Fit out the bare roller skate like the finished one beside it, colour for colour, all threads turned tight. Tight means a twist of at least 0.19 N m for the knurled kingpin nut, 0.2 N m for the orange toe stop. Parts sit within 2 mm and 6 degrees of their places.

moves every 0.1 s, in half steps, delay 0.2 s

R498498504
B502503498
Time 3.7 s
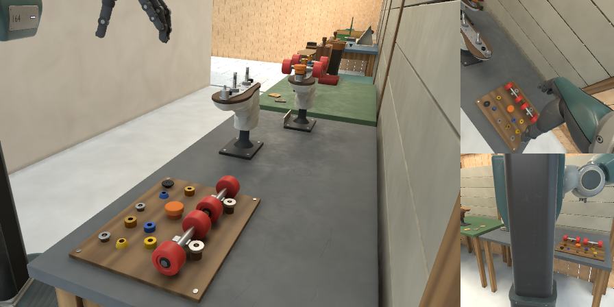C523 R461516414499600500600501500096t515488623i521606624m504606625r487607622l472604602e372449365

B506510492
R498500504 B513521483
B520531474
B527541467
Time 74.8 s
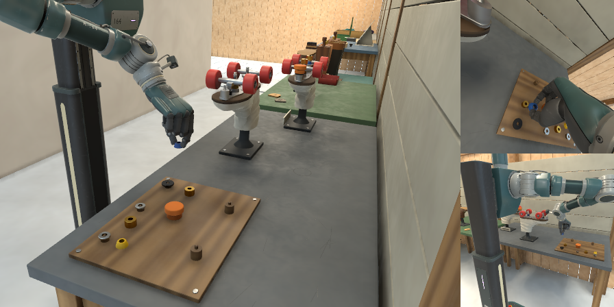C523 R479575447500600500585500447005t515533624i515561625m507545564r490541557l478541551e401496407

R536414569r500502499
R536414569500502500500
R536414569e580456520
R536414569
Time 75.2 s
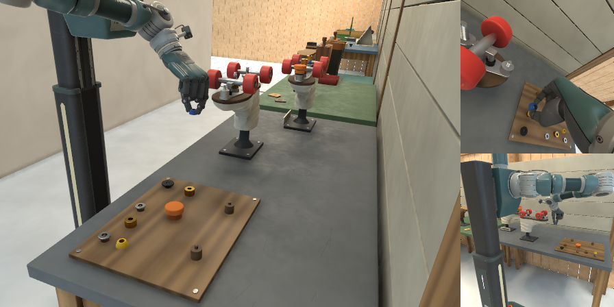C523 R486558460500600500585499447005t515533624i515561625m507545563r490543556l478542551e416491408

R536414569
R537418572
R539424575502502501500
R545434582e584456556
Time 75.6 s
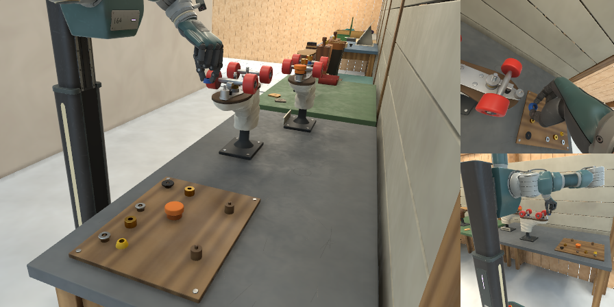C523 R494541473500600500585499447005t515533624i515561625m507545563r490543555l478542551e432481414

R550450590e587458567
R553466596e588468574
R553482601e587484580
R553494601500502500500e583492587
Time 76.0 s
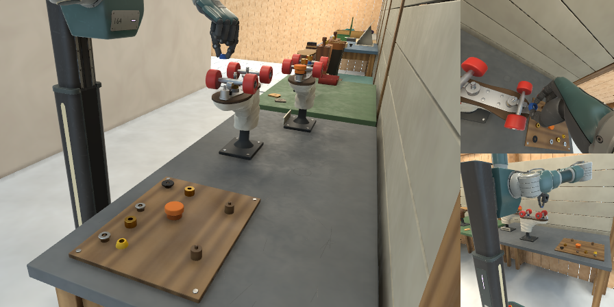C523 R504530490500600500584500446005t515533624i515561625m507545563r490543555l478542551e451473427

R552504598
R551508592
R542514579
R530520559501502498500
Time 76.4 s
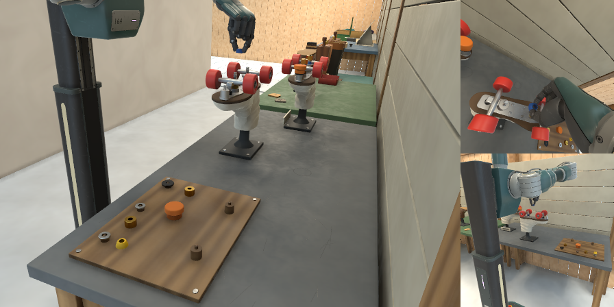C523 R517530511499600500584500445005t515533624i515561625m507545563r490543555l478542551e466472445

R516522533
R506518514
R500512504
hold
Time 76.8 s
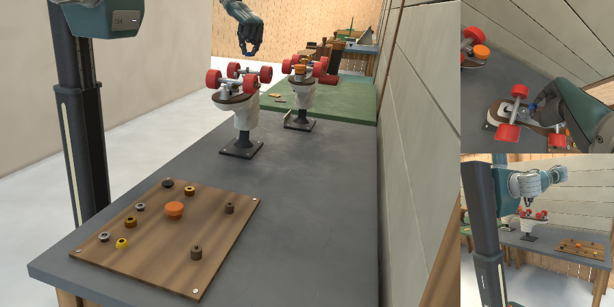C523 R520534517500600500583500444005t515533624i515561625m507545563r490543555l478542551e472475453

hold
hold
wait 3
R497512501499500502500
R497522501496500503500
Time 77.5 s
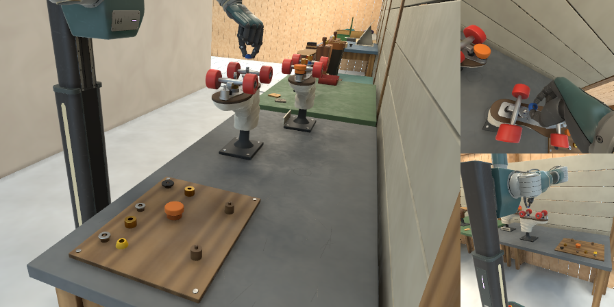C523 R520535517500600500583500444005t515533624i515561625m507545563r490543555l478542551e472476453

R497530501e504508505
R499526502t500511497
R499520502
R498514504
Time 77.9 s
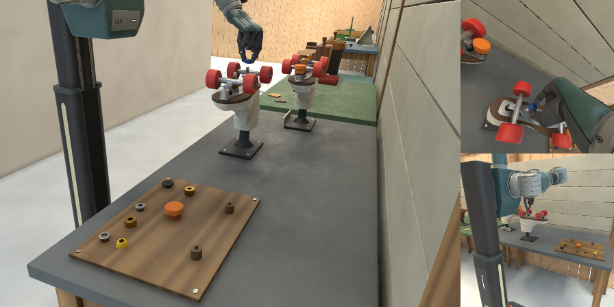C523 R520540517499600499583500444005t515533624i515561625m507545563r490543555l478542551e473477453

R498510504
R499508502
R499506502
hold
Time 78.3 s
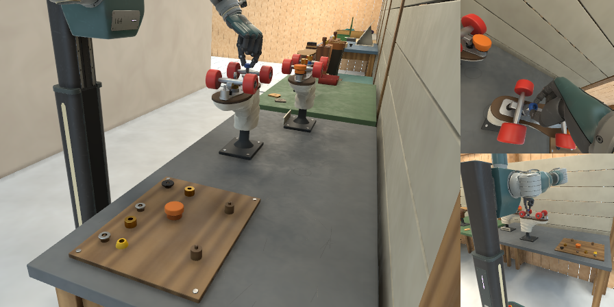C523 R520542517499600499583500444005t515533624i515561625m507545563r490543555l478542551e473478454

hold
R497514501
R497528501
R499530502
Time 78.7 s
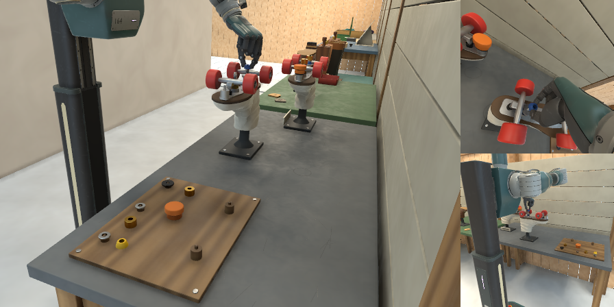C523 R520544517499600499583500444005t515533624i515561625m507545563r490543555l478542551e473479454

R499520502
hold
R497504501
hold
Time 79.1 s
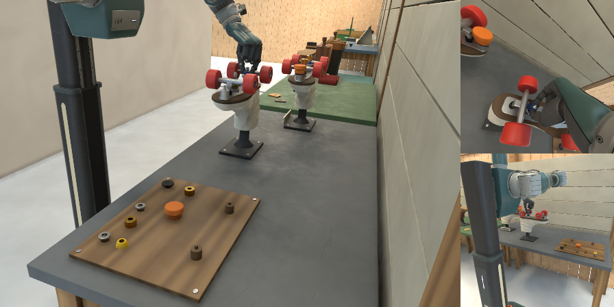C523 R520548517499600499583500444005t515533624i515561625m507545563r490543555l478542551e474482454

hold
Rt500506498i501495498
Rt500501500i500499500
Rt500499500i500501500
Rt500498500i500502500
Rt500498500i500502500
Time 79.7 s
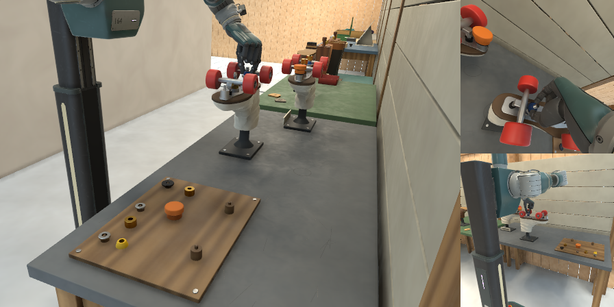C523 R520548517499600499583500444007t515531625i515562625m507545563r490543555l478542551e474482454

Rt500498500i500503500
Rt500494500i499506500m500498503r500498504l500499503
Rt500495500m500499504r500499503
Rm500499507r500498507l501498506
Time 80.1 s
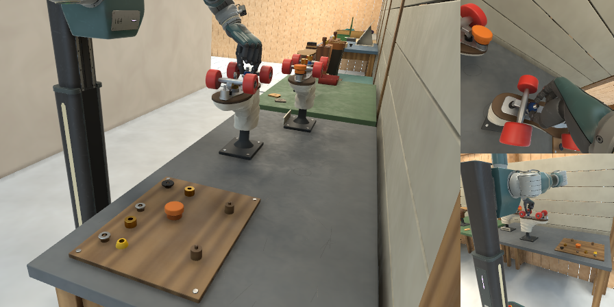C523 R520548516499600499583500444011t515529625i515564625m507545563r490543556l478542551e473482454

Ri500501500m500500504r500499504l500499503
Rl500500503
Rm500500502r500500502l500500502
Rr500500502
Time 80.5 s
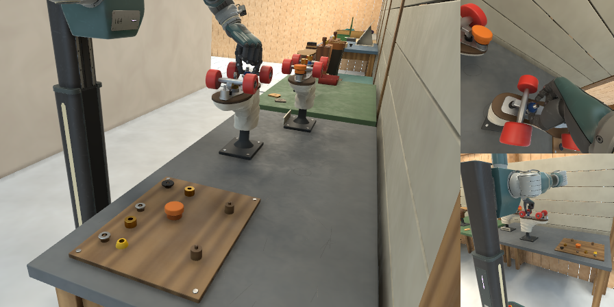C523 R520548516499600499583500444017t515524625i515569625m507544569r490541562l478540557e474482454

Rm500500502r500500502
R499488502m500500502r500500502l501500501
R499472502m500500502r500500502
R494452490500498500500m500500502
R484438471500494500500m499500502l500499501e472460463
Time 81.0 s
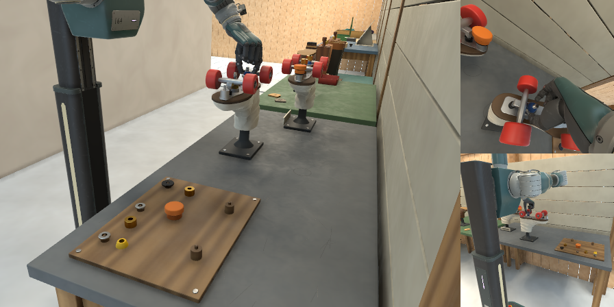C523 R520546516499600499583500444017t515524625i515569625m507543572r490541565l479540559e473481453

R470442441500488500500
R458460417500482500500
R452480398500480500500
R451490392501480498500e399500392
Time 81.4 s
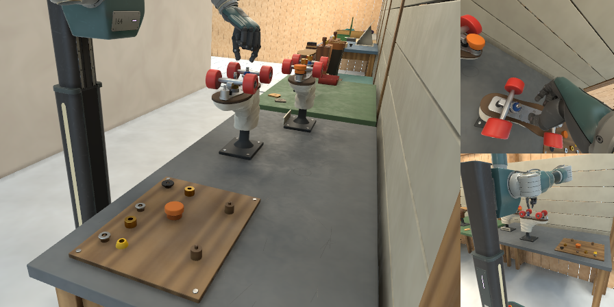C523 R515535506499600499587500451017t515524625i515569625m506543574r490540566l478539559e464475441

R450494394501480498500e385504396
R451496397500478500500e374512404
R451502397500478500500e366524415
R451510397500478500500e358532427
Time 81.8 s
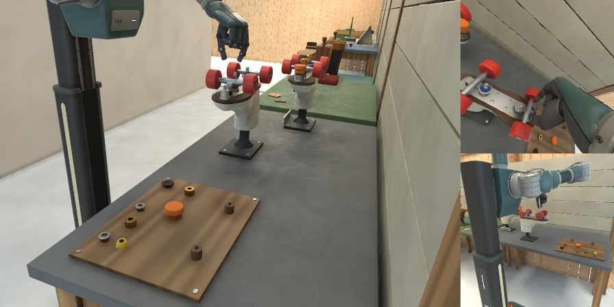C523 R505534484500600500593500464017t515524625i515569625m506543574r490540566l478539560e442476420

R451518397500480500500e353538440
R452526398500480500500e352540455
R454534399498480499500e357538471
R455542401498480499500
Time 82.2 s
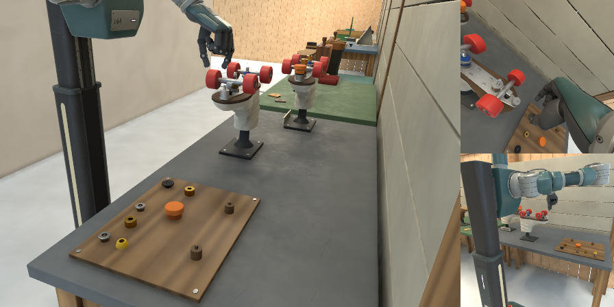C523 R495537463500600500598500478017t515524625i515569625m506543574r490540566l478539560e413482408

R456548404500482500500
R457554407500482500500
R457560411497482501500
R458562412497482501500
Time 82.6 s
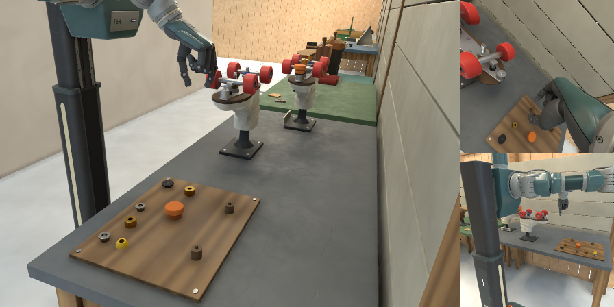C523 R486547443500600501600500491017t515524625i515569625m506543574r490540566l478539560e388490407

R460562413500482500500
R461564411500482500500
R458564412498482499500
R458564412498482499500
